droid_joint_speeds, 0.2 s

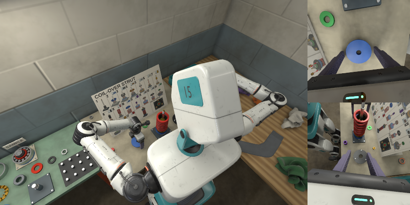R joints 61 94 -56 114 -55 78 -64, 357 -315 1031, 7 57 -82, 99 -12 0, 56. L joints 96 22 -127 107 -95 55 1, 385 99 797, 0 0 -100, -99 -10 0, 107. Torso joints 387. Base. Camera -60 246 1856, 52 -31 -80, -50 -87 2

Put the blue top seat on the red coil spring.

[0.00, 0.00, 0.00, 0.00, 0.00, 0.00, 0.00, 0.56, 0.00, 0.00, 0.00, 0.00, 0.00, 0.00, 0.00, 0.39, 0.000, 0.000, 0.000, 0.00]
